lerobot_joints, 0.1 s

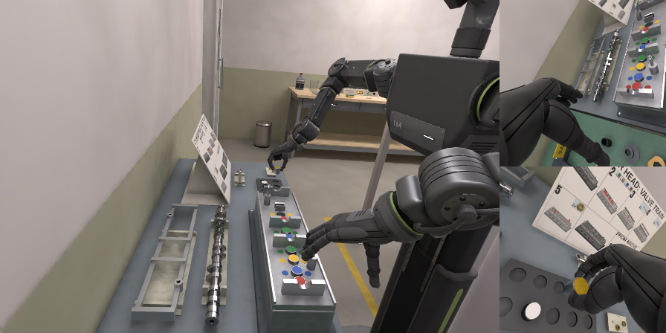R joints 58 92 -110 123 4 -47 107, 334 -427 985, 0 0 -100, 89 -45 0, 23, tips 12 21 104, 20 56 105, 5 57 105, -8 35 50, -18 33 45. L joints 104 83 -116 113 102 -43 -25, 452 313 1152, 0 0 -100, -67 74 0, 81, tips 13 10 103, 18 -89 104, 3 -90 105, -11 -90 102, -24 -88 86. Torso joints 928. Base. Camera 679 625 1454, -19 -90 -40, -98 18 8
{"right_j1.pos": 58.0, "right_j2.pos": 92.2, "right_j3.pos": -110.4, "right_j4.pos": 122.7, "right_j5.pos": 4.4, "right_j6.pos": -46.6, "right_j7.pos": 107.2, "right_grip.pos": 28, "right_thumb_x.pos": 12.4, "right_thumb_y.pos": 21.4, "right_thumb_z.pos": 104.4, "right_index_x.pos": 19.8, "right_index_y.pos": 55.9, "right_index_z.pos": 105.3, "right_middle_x.pos": 5.4, "right_middle_y.pos": 57.3, "right_middle_z.pos": 105.0, "right_ring_x.pos": -8.1, "right_ring_y.pos": 34.7, "right_ring_z.pos": 49.7, "right_little_x.pos": -18.1, "right_little_y.pos": 33.5, "right_little_z.pos": 45.5, "left_j1.pos": 103.6, "left_j2.pos": 83.0, "left_j3.pos": -115.8, "left_j4.pos": 113.4, "left_j5.pos": 101.8, "left_j6.pos": -43.3, "left_j7.pos": -25.5, "left_grip.pos": 100, "left_thumb_x.pos": 12.7, "left_thumb_y.pos": 10.3, "left_thumb_z.pos": 103.3, "left_index_x.pos": 17.7, "left_index_y.pos": -89.0, "left_index_z.pos": 104.3, "left_middle_x.pos": 3.3, "left_middle_y.pos": -89.5, "left_middle_z.pos": 105.2, "left_ring_x.pos": -10.5, "left_ring_y.pos": -90.1, "left_ring_z.pos": 102.1, "left_little_x.pos": -23.7, "left_little_y.pos": -87.9, "left_little_z.pos": 85.7, "t1.pos": 928.1, "forward.pos": 0.0, "left.pos": 0.0, "turn_left.pos": 0.0}

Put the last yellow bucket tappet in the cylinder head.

{"right_j1.pos": 61.1, "right_j2.pos": 91.6, "right_j3.pos": -104.5, "right_j4.pos": 130.7, "right_j5.pos": 13.8, "right_j6.pos": -48.9, "right_j7.pos": 91.5, "right_grip.pos": 9, "right_thumb_x.pos": 13.2, "right_thumb_y.pos": 28.0, "right_thumb_z.pos": 102.7, "right_index_x.pos": 19.3, "right_index_y.pos": 52.2, "right_index_z.pos": 104.4, "right_middle_x.pos": 5.3, "right_middle_y.pos": 54.6, "right_middle_z.pos": 104.1, "right_ring_x.pos": -8.2, "right_ring_y.pos": 34.4, "right_ring_z.pos": 50.0, "right_little_x.pos": -17.8, "right_little_y.pos": 33.6, "right_little_z.pos": 45.4, "left_j1.pos": 103.6, "left_j2.pos": 83.0, "left_j3.pos": -115.8, "left_j4.pos": 113.5, "left_j5.pos": 101.7, "left_j6.pos": -43.3, "left_j7.pos": -25.4, "left_grip.pos": 100, "left_thumb_x.pos": 12.6, "left_thumb_y.pos": 10.3, "left_thumb_z.pos": 103.3, "left_index_x.pos": 17.8, "left_index_y.pos": -89.0, "left_index_z.pos": 104.3, "left_middle_x.pos": 3.3, "left_middle_y.pos": -89.5, "left_middle_z.pos": 105.2, "left_ring_x.pos": -10.6, "left_ring_y.pos": -90.1, "left_ring_z.pos": 102.1, "left_little_x.pos": -23.7, "left_little_y.pos": -87.9, "left_little_z.pos": 85.7, "t1.pos": 928.1, "forward.pos": -0.1, "left.pos": 0.1, "turn_left.pos": 0.0}
